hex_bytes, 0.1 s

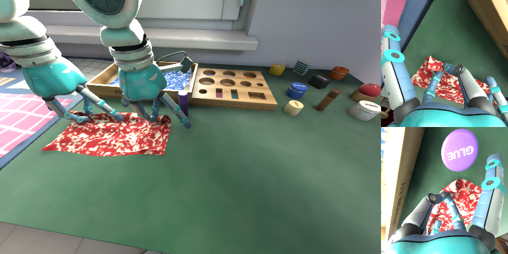R -88 210 228, 1 100 8, -40 8 -91, 0, tips 0 0 123, 89 0 114, 0 6 125, -87 0 115. L -253 211 230, 0 100 0, 19 0 98, 0, tips 0 3 123, 91 0 112, 0 -9 123, -90 0 114. Base. Head -8 48. Camera 1005, 0 74 67, 100 0 0

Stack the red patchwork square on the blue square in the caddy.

8038047F0800800800FFF8008008007ED80080F80080080080E8008038018017EE800800800FFF8008008007E880080F800800800800800800800800800800800
